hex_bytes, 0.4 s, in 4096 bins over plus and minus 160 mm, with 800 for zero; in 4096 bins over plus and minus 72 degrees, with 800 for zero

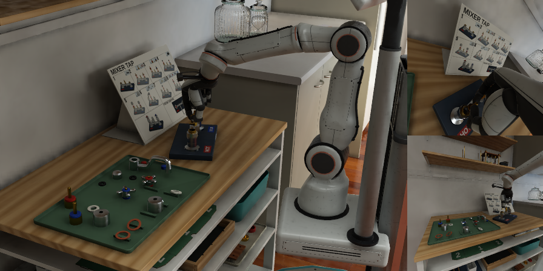R -27 732 1814, 0 100 0, -38 0 92, 0, tips 24 52 155, 26 77 157, 9 63 92, -14 60 82, -31 59 74. Base. Camera 857, 1 40 92, 100 -1 0

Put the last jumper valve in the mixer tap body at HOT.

8037F7861800800800FF8800800800800800800800800800800800800800800800800800800
